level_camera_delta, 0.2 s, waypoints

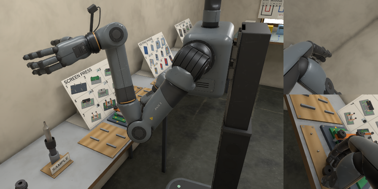R 12 718 1082, 0 100 0, -99 0 -16, 29, tips 17 24 124, 26 69 124, 6 70 125, -13 40 67. L -302 199 644, -94 17 31, 28 -16 95, 96, tips 17 13 122, 29 -106 123, 6 -107 125, -18 -107 121. Base. Camera 1545, -1 48 88, 100 3 0

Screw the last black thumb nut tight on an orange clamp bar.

R501503500500500500499t500500500i500500500r500500500 L501500500500500500500 B500500500
